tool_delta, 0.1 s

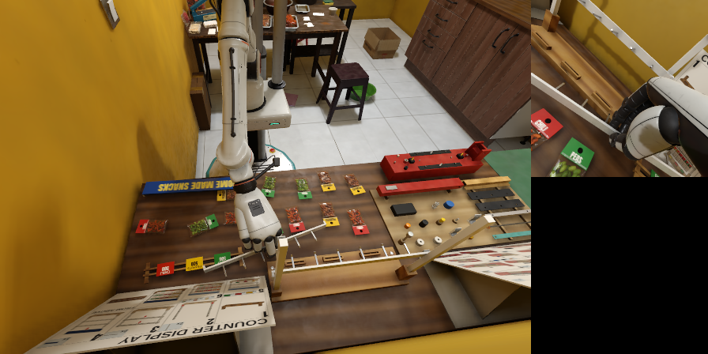R 15 696 276, 8 98 -19, 39 -20 -90, 0, tips 21 56 176, 33 78 178, 9 77 178, -14 58 84, -30 57 76. Base. Camera 743, 1 79 61, 100 -1 0

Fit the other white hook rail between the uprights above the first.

R512502471500499501499t502515494i499493497m500492496r500501497l500501498 B500500500
